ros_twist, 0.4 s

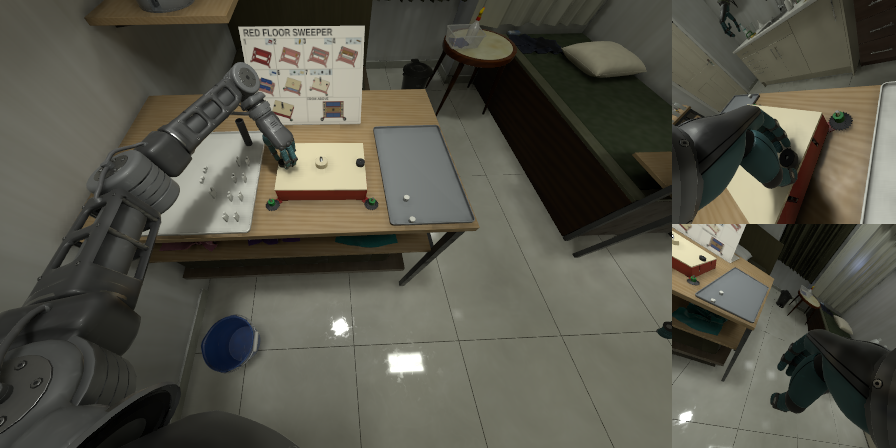R 452 -409 1077, 0 0 -100, 95 30 0, 36, tips 15 21 124, 24 72 126, 6 72 125, -10 41 66. L 585 429 918, 1 0 -100, 15 99 0, 33, tips 15 -22 124, 24 -71 125, 6 -71 125, -10 -41 64. Base. Head 29 61. Camera 217 31 1444, 42 23 -88, 49 -87 0

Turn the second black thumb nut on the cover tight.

right_twist: {linear: {x: 0.000, y: 0.000, z: 0.000}, angular: {x: 0.00, y: 0.00, z: 0.00}}
right_gripper: {position: 0.036}
right_thumb: {thumb_x: 0.000, thumb_y: 0.000, thumb_z: 0.000}
right_index: {index_x: 0.000, index_y: 0.000, index_z: 0.000}
right_middle: {middle_x: 0.000, middle_y: 0.000, middle_z: 0.000}
right_ring: {ring_x: 0.000, ring_y: 0.000, ring_z: 0.000}
left_twist: {linear: {x: -0.001, y: -0.003, z: 0.001}, angular: {x: 0.00, y: 0.01, z: 1.97}}
left_gripper: {position: 0.034}
left_thumb: {thumb_x: 0.000, thumb_y: 0.000, thumb_z: 0.000}
left_index: {index_x: 0.001, index_y: 0.000, index_z: 0.003}
left_middle: {middle_x: 0.000, middle_y: 0.000, middle_z: 0.000}
left_ring: {ring_x: 0.000, ring_y: 0.001, ring_z: 0.003}
cmd_vel: {linear: {x: 0.000, y: 0.000}, angular: {z: 0.000}}
head: {pan: 0.00, tilt: 0.00}
